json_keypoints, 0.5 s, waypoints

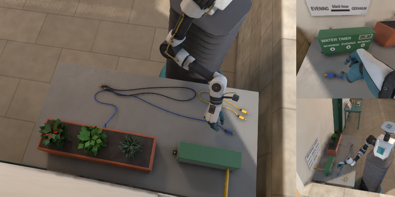R 390 -421 868, 57 2 -82, 3 -100 0, 15, tips 15 26 124, 15 68 125, 7 43 75, -10 41 65, -22 39 59. Base. Camera 351 -862 2075, -26 24 -93, 75 66 -4
{"arm": {"points": [322.3, -424.0, 966.3, 389.9, -404.2, 867.6, 391.0, -438.7, 867.5], "thumb": [14.7, 25.9, 123.8], "index": [15.1, 67.6, 125.2], "middle": [6.6, 43.2, 74.5], "ring": [-9.6, 40.6, 65.5], "little": [-21.5, 39.0, 59.4]}, "base": [0.0, 0.0, 0.000]}

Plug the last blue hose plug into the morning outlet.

{"arm": {"points": [315.6, -432.3, 957.1, 376.4, -395.6, 858.8, 386.5, -428.6, 858.8], "thumb": [14.6, 26.0, 123.9], "index": [14.8, 67.7, 126.0], "middle": [6.6, 43.2, 73.7], "ring": [-9.6, 40.8, 64.9], "little": [-21.4, 39.0, 59.5]}}
